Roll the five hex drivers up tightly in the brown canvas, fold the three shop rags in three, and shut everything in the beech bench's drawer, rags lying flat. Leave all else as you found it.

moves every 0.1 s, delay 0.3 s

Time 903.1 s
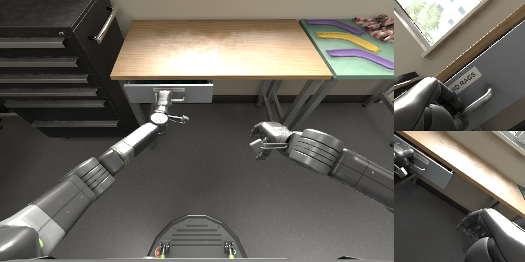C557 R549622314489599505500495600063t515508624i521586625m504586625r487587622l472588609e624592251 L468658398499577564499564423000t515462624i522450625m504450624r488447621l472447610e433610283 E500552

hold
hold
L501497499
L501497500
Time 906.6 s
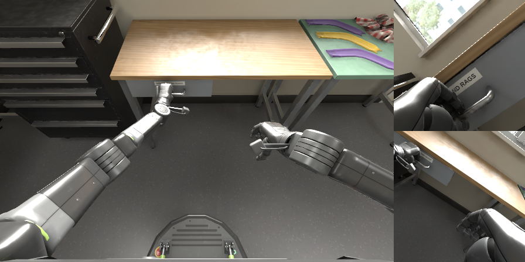C557 R549622314489599505500495600063t515508624i521586625m504586625r487587622l472588609e624592251 L469657407500577564500564423003t515467625i522449625m504449624r488447621l472445610e443603291 E500552

Lm500499500
Lt500501499i500494500m500495500r500496500l500494500
Lt500502500i500494501m500494501r500495500l500493500
Lm500495501l500495500
Li499498501m500497501
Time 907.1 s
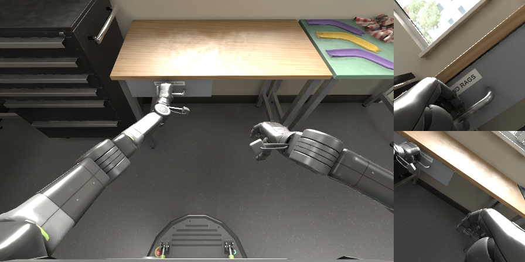C557 R549622314489599505500495600063t515508624i521586625m504586625r487587622l472588609e624592251 L469657407500577564500564423006t515467624i522446624m504446624r488444621l472442609e442603291 E500552

Lt500502500i499496500m500496500r500497500l500498500
L499499498t500501500m500496500
L499498498501500500500
hold
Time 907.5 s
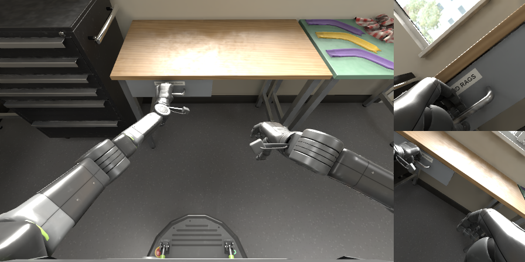C557 R549622314489599505500495600063t515508624i521586625m504586625r487587622l472588609e624592251 L468657407500577564500564423015t515469624i521439625m504439625r488438621l472436609e442603291 E500552

Lt500503500i500497500m500497500r500497500l500497500
hold
hold
Ll500499500
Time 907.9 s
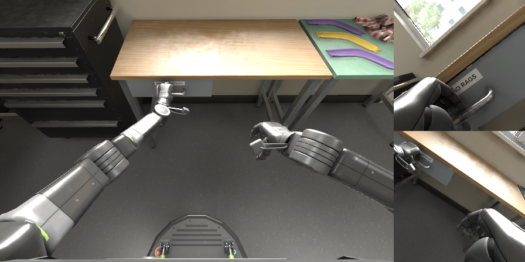C557 R549622314489599505500495600063t515508624i521586625m504586625r487587622l472588609e624592251 L468657407500577564500564423018t515470624i521437625m504436625r488436621l472434609e442604291 E500552

Lt500503500i500497500m500497500r500496500l500496500
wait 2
Li500499500
L500497498
L500495496
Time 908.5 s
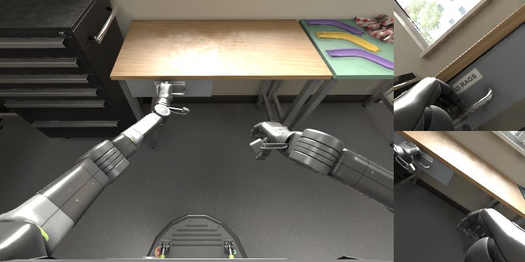C557 R549622314489599505500495600063t515508624i521586625m504586625r487587622l472588609e624592251 L468657407500577564500564423028t515475624i521432625m504431625r488430621l473428609e442604291 E500552

L499492494
L498490492
L498488490t500502500i500498500m500497500r500498500l500498500
L499486488
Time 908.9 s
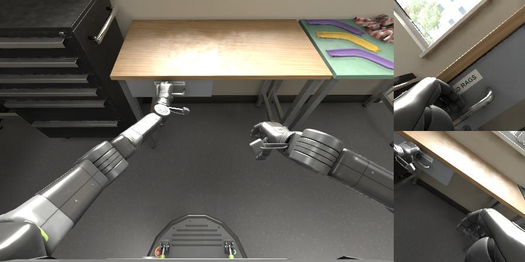C557 R549622314489599505500495600063t515508624i521586625m504586625r487587622l472588609e624592251 L469656406500577564500564423029t515475624i521431625m504431625r488430621l473428609e439606289 E500552

L499483485499500500500t500505500i500495500m500495500r500496500l500496500
L497481480497500500500
L496480475495500500500t500506500i500495500m500495500r500495500l500495500
L495479470493500500500i500496500l500496500
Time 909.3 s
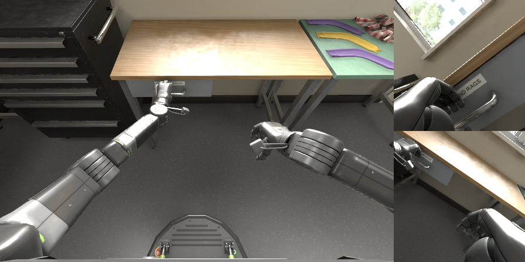C557 R549622314489599505500495600063t515508624i521586625m504586625r487587622l472588609e624592251 L468651402499577564500564423033t515477624i521429625m504428625r488428621l473426609e432609284 E500552

L495480465490500500500t500505500i500495500m500496500r500495500l500495500e464493490
L494481461489501500500t500504500i500496500m500496500r500496500l500496500e463490491
L493480459488501500500t500505500i500496500m500495500r500495500l500496500e466489490
L492482457487500500500t500505500i500496500m500496500r500496500l500496500e470490490
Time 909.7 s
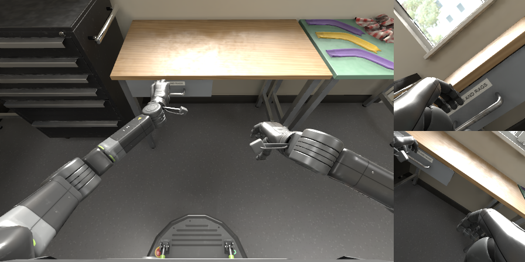C557 R549622314489599505500495600063t515508624i521586625m504586625r487587622l472588609e624592251 L467643390499582558500558418045t515483624i521423625m504423625r488423621l473420609e418609279 E500552

L492482457488500500500t500504500i500496500m500496500r500496500l500497500e473489491
L493485458488500500500t500504500i500495500m500496500r500496500e476489491
L493486461488500500500t500504500m500496500r500496500l500496500
L494488466489500500500t500505500i500495500m500495500r500495500l500495499
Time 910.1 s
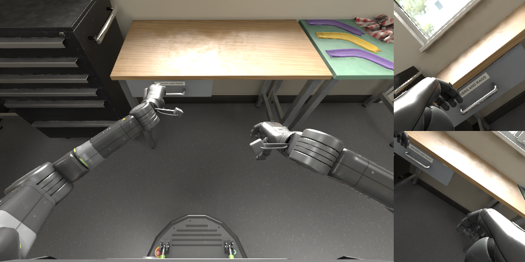C557 R549622314489599505500495600063t515508624i521586625m504586625r487587622l472588609e624592251 L465637375500589545499545411055t515488624i521418625m504418625r488418621l473415609e407605276 E500552

L494491471491500500500
L495492477493499500500t500505500i500495500m500495500r500495500l500496499
L496495484495499500500
L498496490496500500500t501506500i500495500m500494500r500495500l499493498
